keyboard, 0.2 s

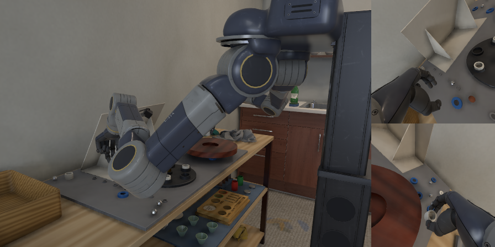R 129 349 1475, 0 100 0, -93 0 37, 24, tips 16 28 124, 23 67 125, 6 67 125, -10 41 59, -21 40 54. L -241 317 887, 0 100 0, 62 0 -78, 38, tips 15 -20 124, 24 -73 125, 6 -73 125, -10 -40 66, -21 -39 60. Base. Camera 455, 0 20 98, 100 -1 0

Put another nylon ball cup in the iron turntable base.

R> a29 r22 s42 x15
